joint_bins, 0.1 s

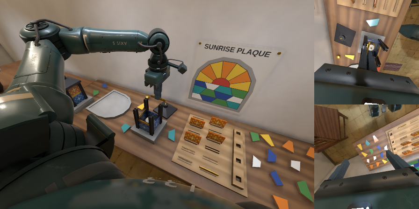R joints -14 131 35 104 -47 94 -147, 373 -303 393, 0 0 -100, 0 100 0, 110. L joints 118 65 -113 114 -78 88 -34, 402 298 209, -1 0 -100, -99 -17 1, 3. Torso joints 407. Base. Head 39 42. Camera 94 53 521, 57 46 -67, 63 -78 0

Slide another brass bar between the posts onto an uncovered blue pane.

128 128 128 128 128 128 128 255 126 132 127 126 125 128 123 0 128 128 128 128 128 128
